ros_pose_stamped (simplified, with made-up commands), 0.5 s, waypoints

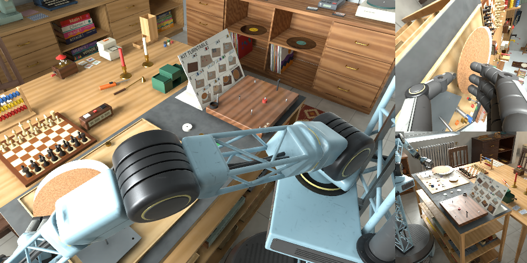R 784 329 900, 33 -71 -62, 26 -56 79, 36, tips 0 -31 176, 30 28 178, 0 28 178, -30 28 178. Base. Camera 223 590 1709, 25 -70 -67, -95 -32 -1
pose: {position: {x: 0.7840, y: 0.3287, z: 0.9004}, orientation: {x: 0.878, y: 0.194, z: 0.093, w: 0.427}}
gripper: {position: 0.0358}
thumb: {thumb_x: 0.0000, thumb_y: -0.0307, thumb_z: 0.1758}
index: {index_x: 0.0303, index_y: 0.0284, index_z: 0.1779}
middle: {middle_x: 0.0000, middle_y: 0.0284, middle_z: 0.1777}
ring: {ring_x: -0.0303, ring_y: 0.0284, ring_z: 0.1778}
base: {forward: 0.0000, left: 0.0000, turn_left: 0.000}

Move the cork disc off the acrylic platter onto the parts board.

pose: {position: {x: 0.7988, y: 0.2906, z: 0.8844}, orientation: {x: 0.878, y: 0.194, z: 0.092, w: 0.427}}
gripper: {position: 0.0365}
thumb: {thumb_x: 0.0000, thumb_y: -0.0316, thumb_z: 0.1755}
index: {index_x: 0.0303, index_y: 0.0287, index_z: 0.1780}
middle: {middle_x: 0.0000, middle_y: 0.0287, middle_z: 0.1777}
ring: {ring_x: -0.0303, ring_y: 0.0287, ring_z: 0.1779}
base: {forward: -0.0002, left: 0.0000, turn_left: 0.000}
